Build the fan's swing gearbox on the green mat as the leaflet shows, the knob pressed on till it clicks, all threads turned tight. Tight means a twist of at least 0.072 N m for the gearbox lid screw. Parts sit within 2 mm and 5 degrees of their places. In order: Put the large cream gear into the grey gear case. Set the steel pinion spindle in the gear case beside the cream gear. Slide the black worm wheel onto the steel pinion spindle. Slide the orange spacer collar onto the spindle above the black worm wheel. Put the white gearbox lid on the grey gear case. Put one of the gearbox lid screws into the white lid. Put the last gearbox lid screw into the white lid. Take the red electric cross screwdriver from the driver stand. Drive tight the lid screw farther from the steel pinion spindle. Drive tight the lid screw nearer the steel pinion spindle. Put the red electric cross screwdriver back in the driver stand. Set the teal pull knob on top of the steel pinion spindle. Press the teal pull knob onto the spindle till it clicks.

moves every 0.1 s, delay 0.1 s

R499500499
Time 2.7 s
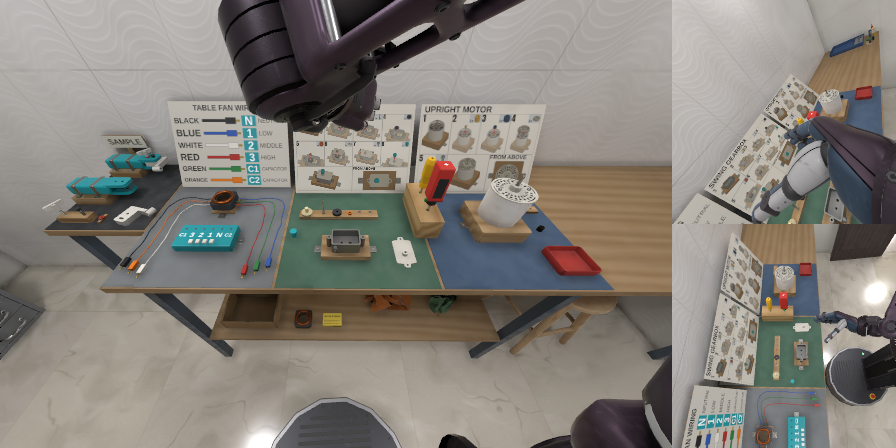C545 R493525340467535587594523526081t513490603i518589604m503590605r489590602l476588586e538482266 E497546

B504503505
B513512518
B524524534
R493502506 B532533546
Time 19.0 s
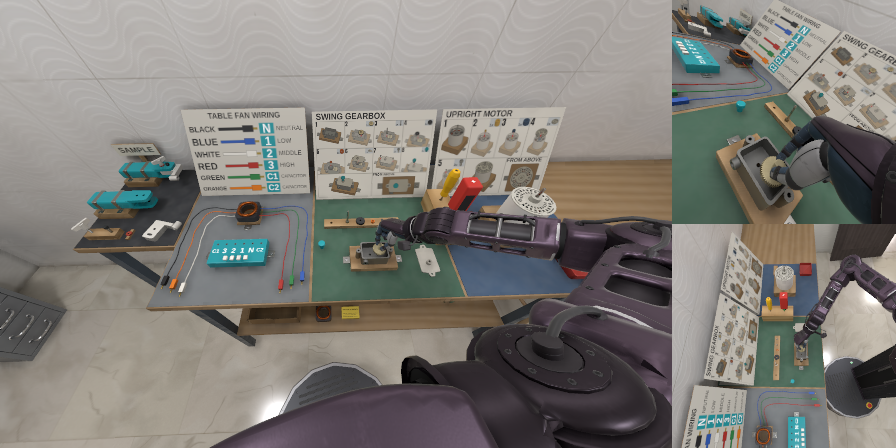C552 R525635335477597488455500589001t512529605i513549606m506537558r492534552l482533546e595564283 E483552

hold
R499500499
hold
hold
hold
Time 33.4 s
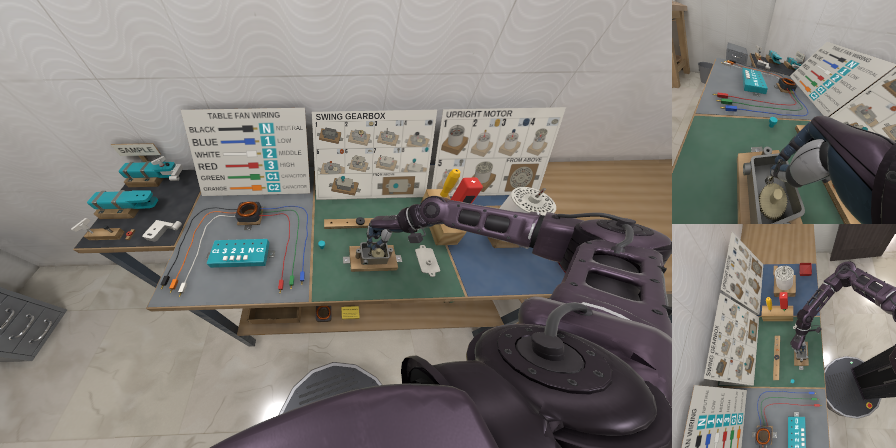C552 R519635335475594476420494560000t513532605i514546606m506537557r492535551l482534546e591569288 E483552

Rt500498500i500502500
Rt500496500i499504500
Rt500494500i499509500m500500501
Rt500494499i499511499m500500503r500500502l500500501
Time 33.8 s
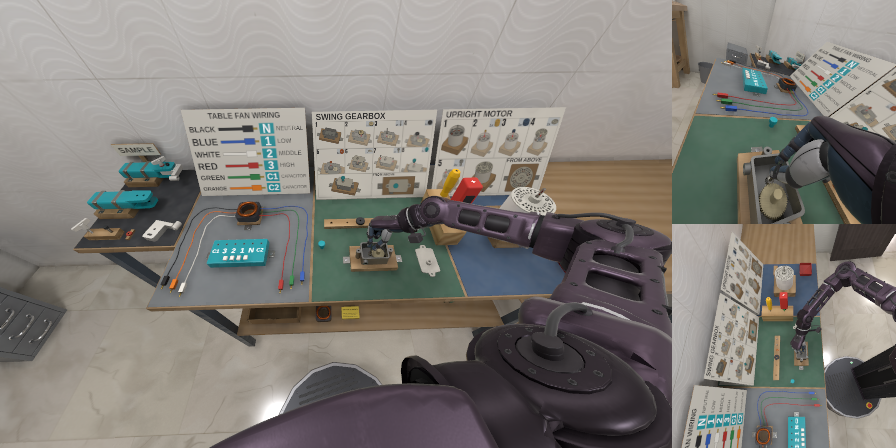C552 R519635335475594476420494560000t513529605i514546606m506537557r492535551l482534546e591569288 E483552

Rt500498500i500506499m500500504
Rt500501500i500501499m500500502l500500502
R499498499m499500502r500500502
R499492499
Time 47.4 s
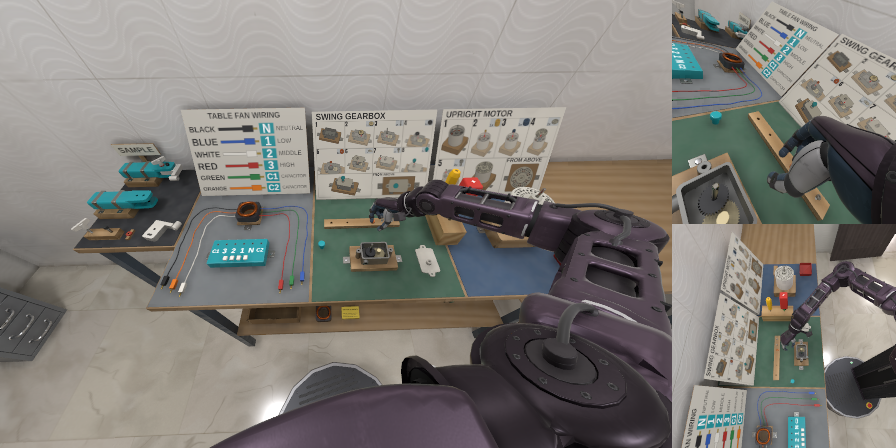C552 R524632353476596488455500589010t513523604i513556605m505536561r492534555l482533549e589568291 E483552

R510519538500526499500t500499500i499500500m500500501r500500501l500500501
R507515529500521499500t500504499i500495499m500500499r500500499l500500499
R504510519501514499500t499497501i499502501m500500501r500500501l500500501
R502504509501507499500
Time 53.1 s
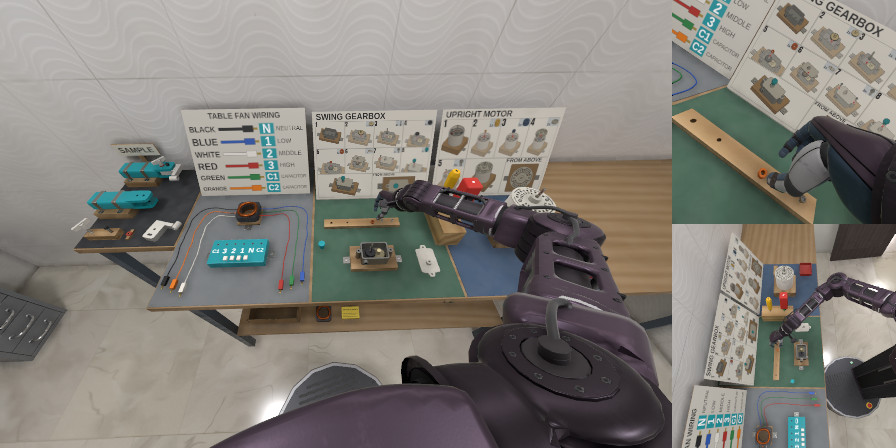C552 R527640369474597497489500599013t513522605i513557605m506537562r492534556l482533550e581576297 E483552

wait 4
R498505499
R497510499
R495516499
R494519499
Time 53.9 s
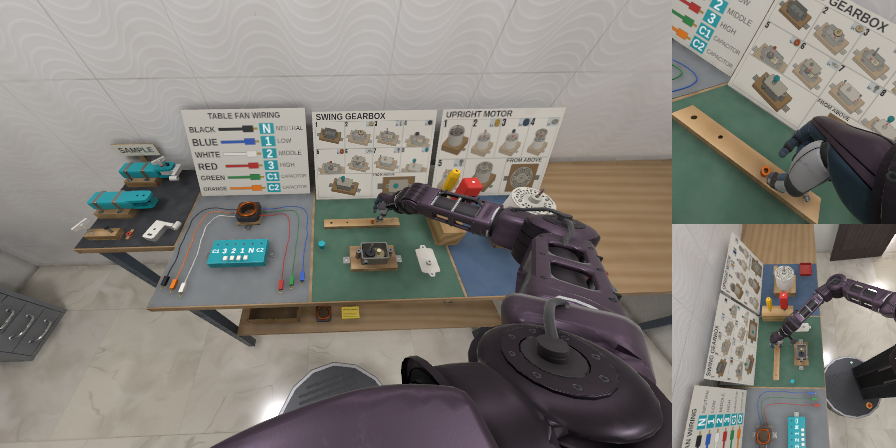C552 R527643369474597497489500599013t513522605i513557605m506537562r492534556l482533550e580577297 E483552

R495518498
R496512499
R498506499
hold
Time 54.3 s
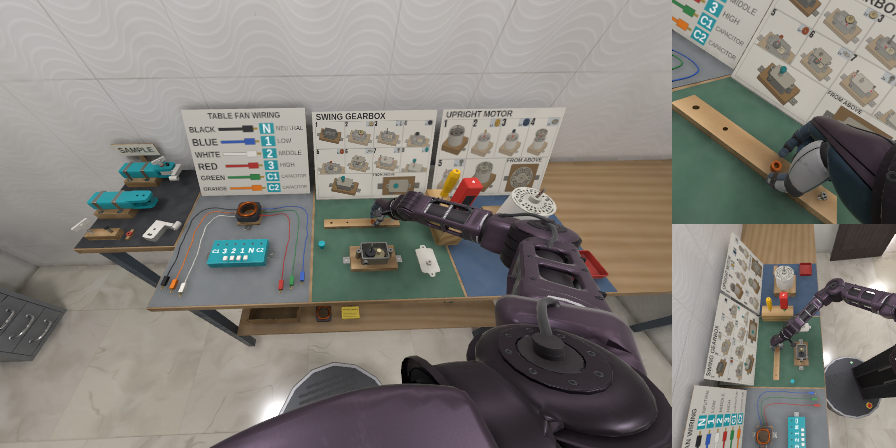C552 R525649369474597497489500599013t513522605i513557605m506537562r492534556l482533550e578581298 E483552

hold
Rt500506500i500496500
hold
Rt500506500i499500500
R499500499t500505500
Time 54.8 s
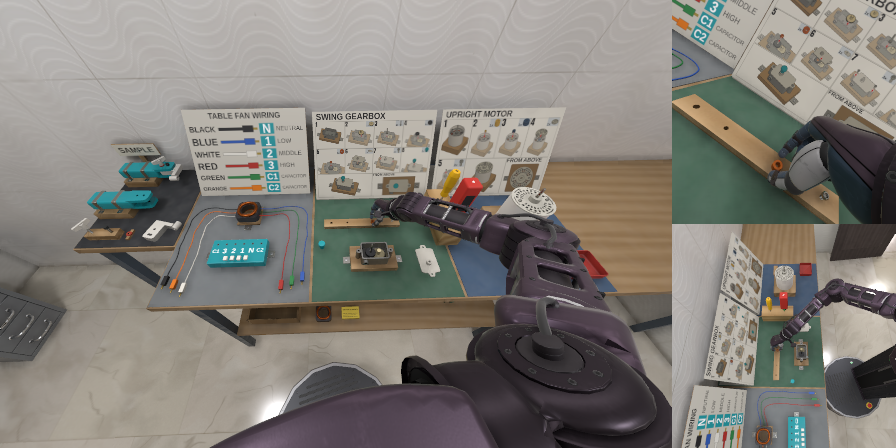C552 R525649369474597498489499599009t513525605i513557606m506537562r492534556l482533550e577581298 E483552

Rt500501500i500497500
Rt500505498i501492498m500500499r500500499
Rt500507498i501490498m500500497r500500497l500500498
Rl501500498
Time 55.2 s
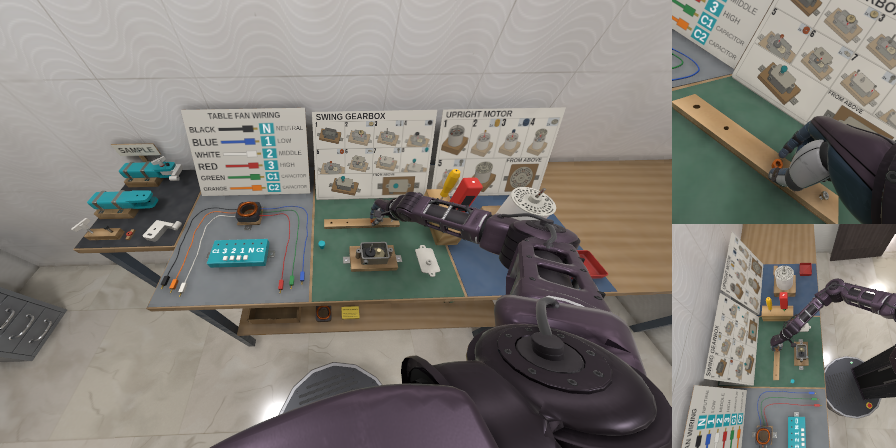C552 R525649369474597498489500599007t513527605i513557606m506537562r492534555l482533550e577581298 E483552

Rm500500497
Rm500500497r500500498l501500498
Rr500500498
hold
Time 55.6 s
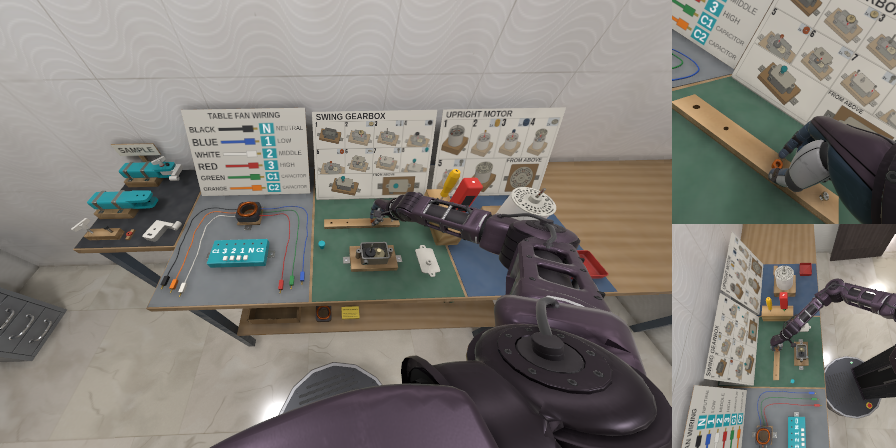C552 R525649369474597498489500599007t513527605i512556606m506537559r492534553l483533548e577581298 E483552

Rm500500497r500500498l500500498
R499499499
hold
Rt500506498i501492498r500501499l500501499
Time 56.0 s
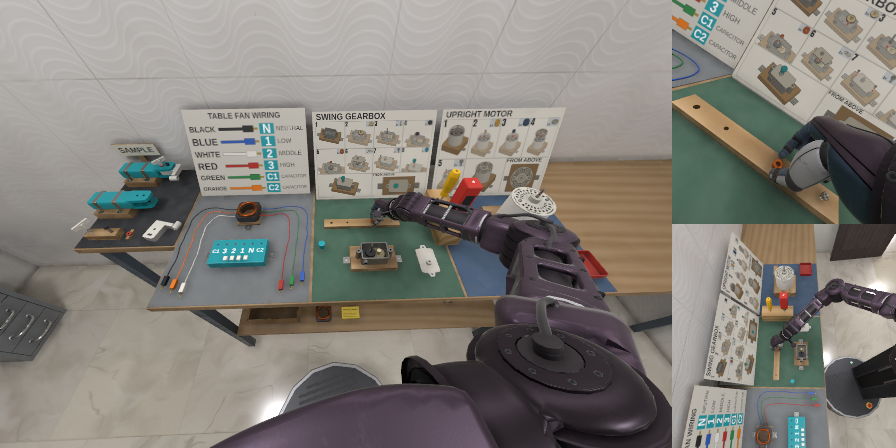C552 R525649369474597497489500599007t513527605i512557606m506537555r492534550l482533545e577581298 E483552

Rt500504498i501494498m500500501
hold
Rm500500502r499500501l500500501
Ri501494499
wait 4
R499498498
hold
hold
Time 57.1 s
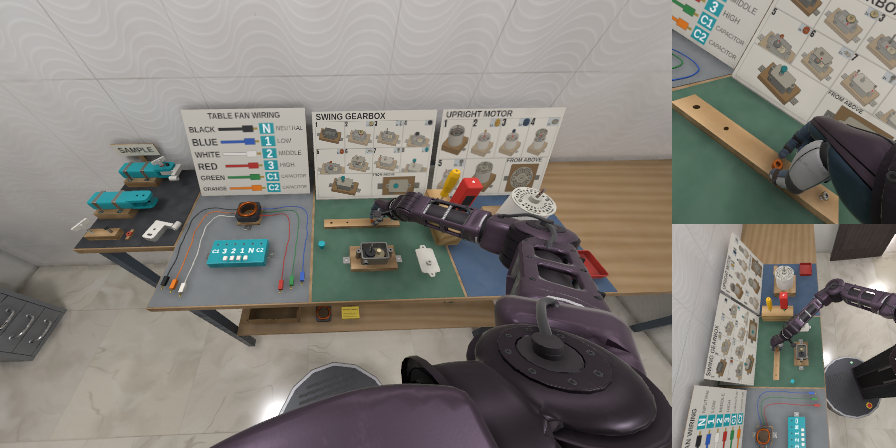C552 R525649369474597497489500599008t512527604i512557606m506537556r491534550l482534545e577581297 E483552

hold
R499498499t501505499i501492498
Rt501506499
Rt501507499i501491498m500500499r500501499l500500499
Rt500502500i500498500
Rl501500500
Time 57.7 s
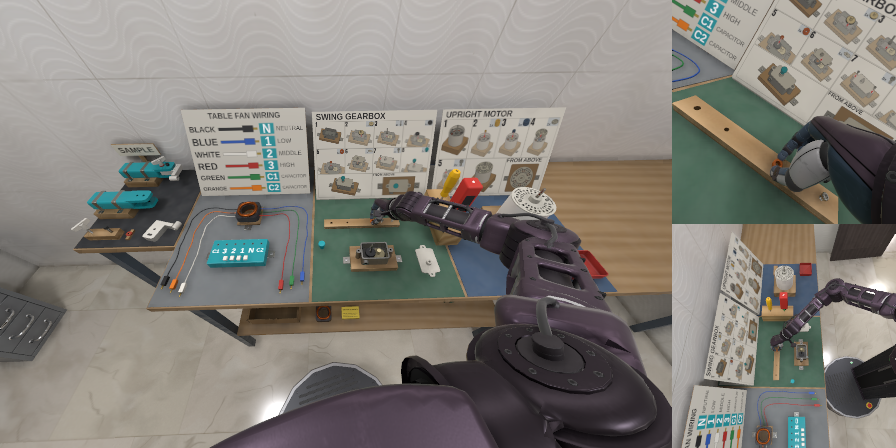C552 R525649369474597497489500599002t513530604i513552604m506537556r491534550l482534545e577581298 E483552

Rt500502499i500497499m499500501r500500501
hold
Rt500503499
Rm500500501l500500501
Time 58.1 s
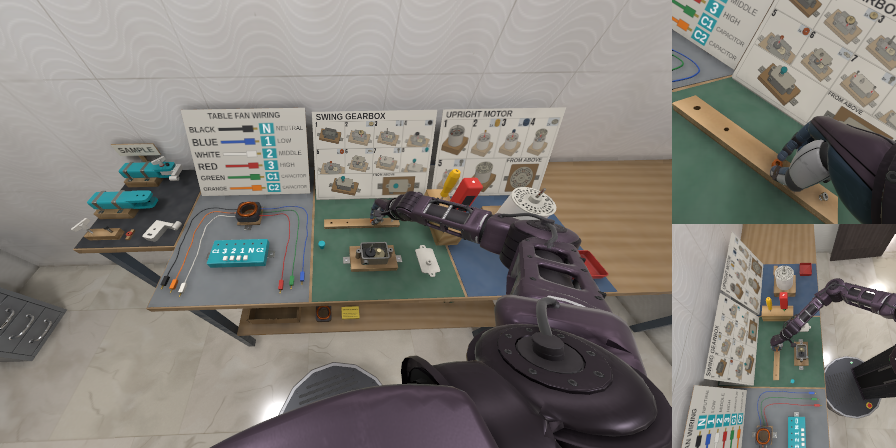C552 R525649369474597497489500599002t513530604i513551605m505537556r491535550l482534545e578581298 E483552

hold
R500499498
hold
R500500497
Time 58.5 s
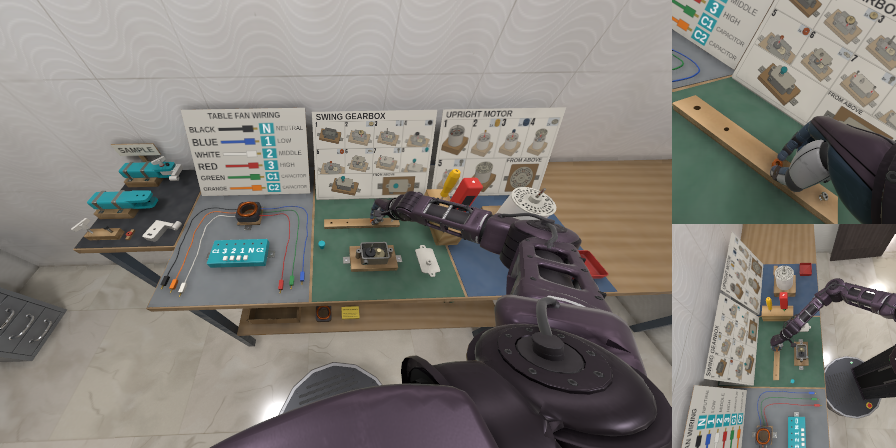C552 R525649369474597497489500599001t513530604i513552605m505537557r491535551l482534546e578581297 E483552

R499500497
R499499497t500501500i500499500
R499499498t500499500i500499500
Rt500498500i500502500
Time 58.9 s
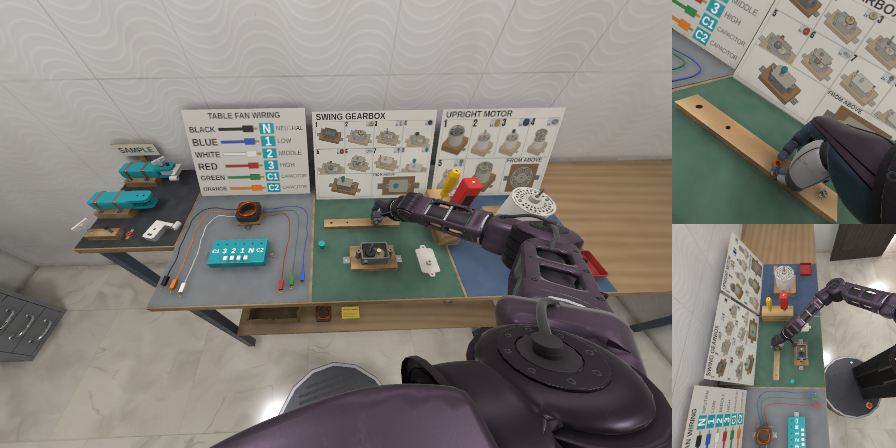C552 R525649368474597497489500599002t513530604i513552605m505537557r491535551l482534546e578581297 E483552

hold
hold
Rt500497500i499500500m500500501r500500501l500500501
R499500499501501500500t500496500i500501500m500500502r500500502
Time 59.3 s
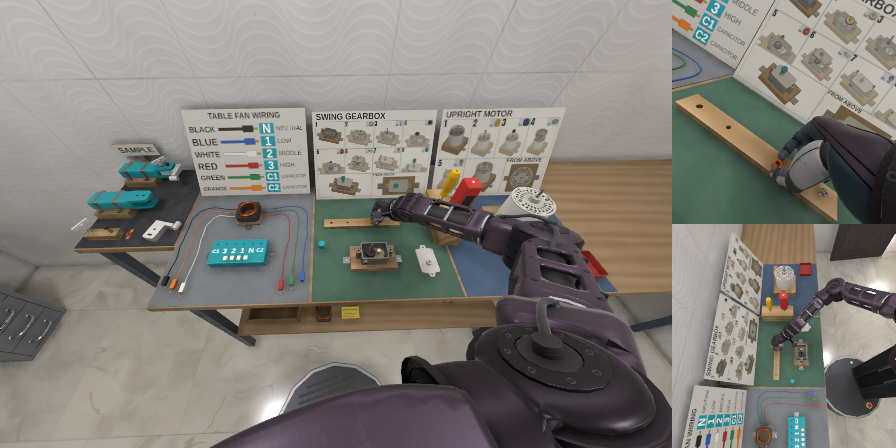C552 R525649368474597497489500599004t513528604i513553605m505537557r491535551l482534546e578581297 E483552

R499500499503501500500t500496501l500500501
R499500498504501500500m500500502r500500502l500500501
R500500498505501501500i500501501m500500502l500500501
R500500498504501501500m500500502r500500502l500500501
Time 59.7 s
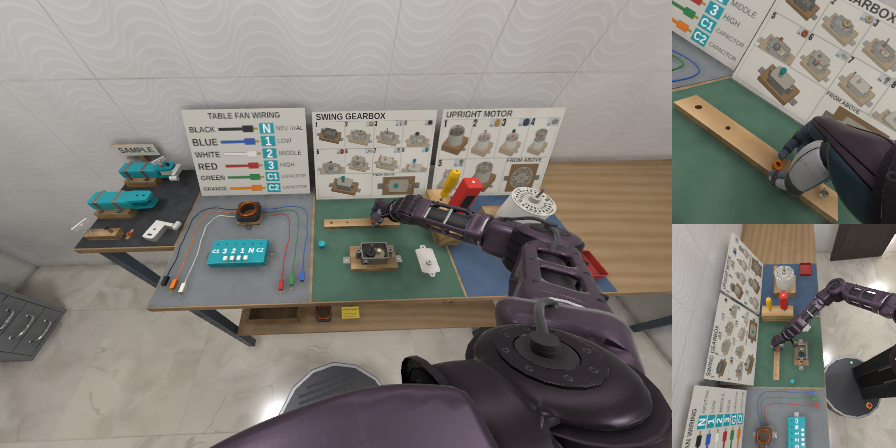C552 R525649368474597500490497599009t513524604i513554605m505537559r491535552l482534547e579582296 E483552

Rm500500502l500500501
R499500499501500500500m500500502
Rr500499501
Rt500506500i500494500l501499502
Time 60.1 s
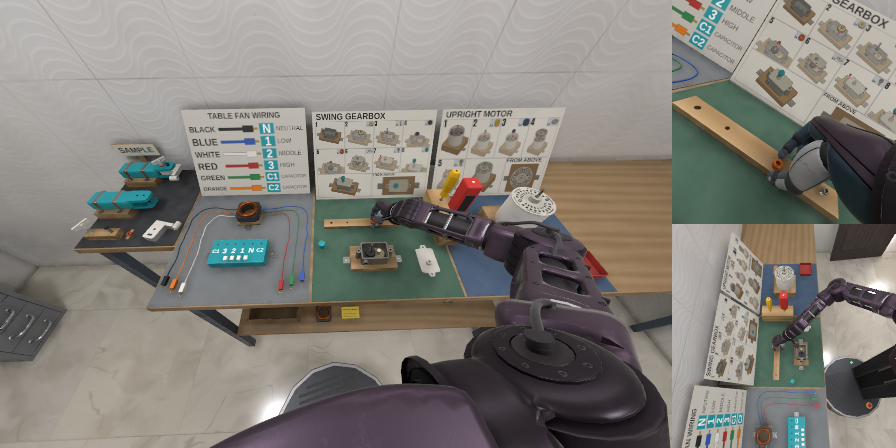C552 R525649368473596504491493599010t513524605i513556606m505537561r491535554l481534548e579583295 E483552

hold
Rt500506500i500493500l501499501
Rt500505500i501493500
Rt500503499i501495499
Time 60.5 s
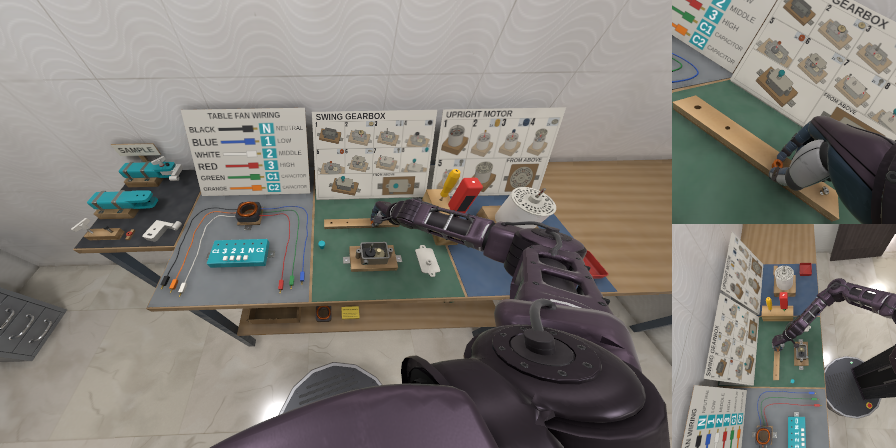C552 R525649368473596505491493599003t513528605i513551606m505537562r491534555l482533550e579583295 E483552

Rt501508497i502491496m500500498r500500498l500500498
Rm500500497
Rt501511497i501490497r500500497l501500498
Rt501508498i501493498m500500497l501500498
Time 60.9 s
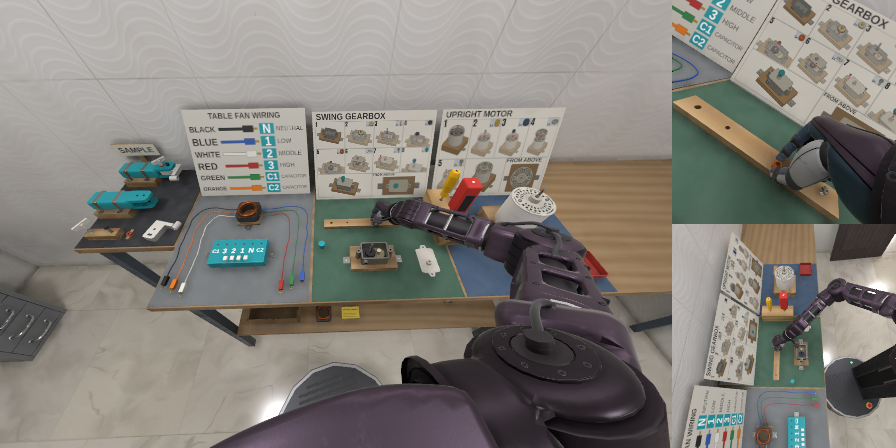C552 R525649368473596505491493599002t513529605i514549605m505537561r491534554l482533549e579583295 E483552

Ri501493499r500500498
Ri501493498m500500498r500501498
Rl500501499
hold
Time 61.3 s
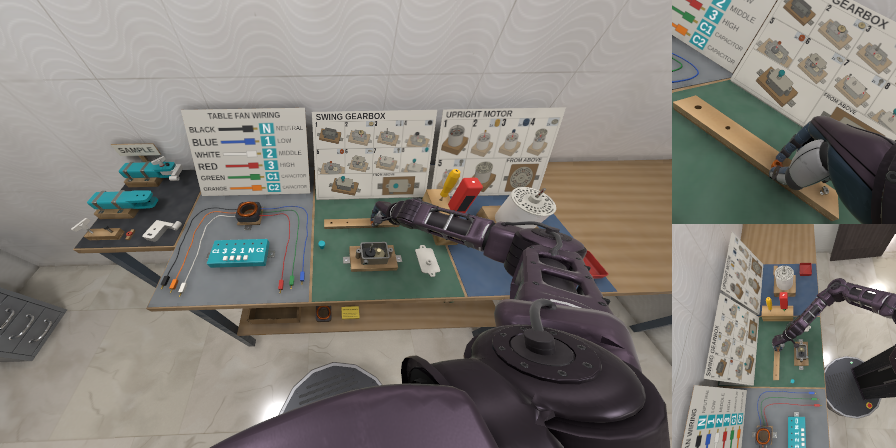C552 R525649368473596505491493599001t513529605i514549606m505537558r492534552l483533547e579583295 E483552

hold
hold
R499500500
R500501500
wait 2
